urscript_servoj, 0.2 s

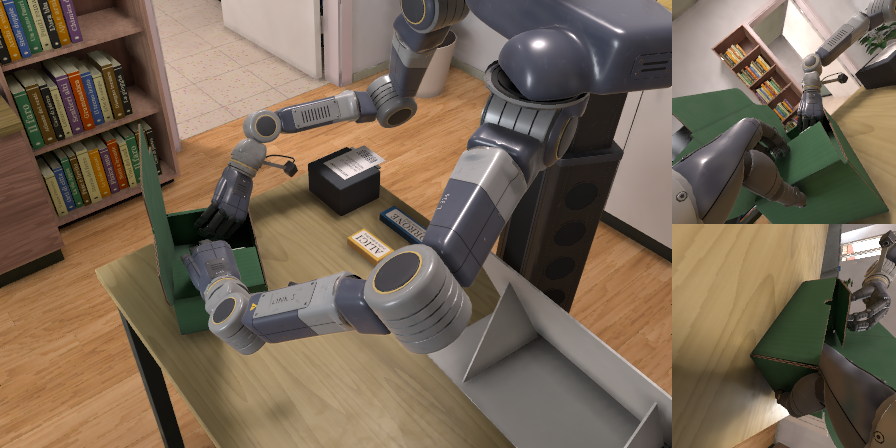R joints 64 26 -79 85 57 -50 -104, 532 -147 22, 67 -5 -74, -1 100 -8, 6, tips 12 37 123, 21 57 124, 4 58 124, -12 59 121, -27 57 109. L joints 43 75 -122 69 8 43 54, 519 66 107, 17 -56 -81, -15 80 -58, 56, tips 15 2 126, 21 -68 125, 4 -69 125, -13 -66 122, -27 -68 109. Torso joints 587. Base. Camera 447 888 903, -12 -75 -65, -98 17 -1
servoj([1.1125, 0.4465, -1.3806, 1.4882, 1.0016, -0.8722, -1.8173]) # right
rq_move(240) # right
set_thumb([0.012, 0.037, 0.123]) # right
set_index([0.021, 0.057, 0.124]) # right
set_middle([0.004, 0.058, 0.124]) # right
set_ring([-0.012, 0.059, 0.121]) # right
set_little([-0.027, 0.057, 0.109]) # right
servoj([0.7550, 1.3054, -2.1241, 1.2117, 0.1316, 0.7485, 0.9443]) # left
rq_move(107) # left
set_thumb([0.015, 0.002, 0.126]) # left
set_index([0.021, -0.068, 0.125]) # left
set_middle([0.004, -0.069, 0.125]) # left
set_ring([-0.013, -0.066, 0.122]) # left
set_little([-0.027, -0.068, 0.109]) # left
set_torso([0.587])
set_base([0.000, 0.000, 0.0000])

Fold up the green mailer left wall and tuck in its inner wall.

servoj([1.1242, 0.4274, -1.3916, 1.4578, 1.0264, -0.8391, -1.8865]) # right
rq_move(255) # right
set_thumb([0.017, 0.050, 0.119]) # right
set_index([0.020, 0.051, 0.122]) # right
set_middle([0.004, 0.057, 0.124]) # right
servoj([0.6629, 1.4167, -2.1895, 1.2316, 0.1119, 0.6739, 1.0564]) # left
rq_move(118) # left
set_thumb([0.015, -0.001, 0.126]) # left
set_index([0.021, -0.067, 0.125]) # left
set_middle([0.004, -0.070, 0.124]) # left
set_torso([0.586])
set_base([0.000, 0.000, 0.0003])
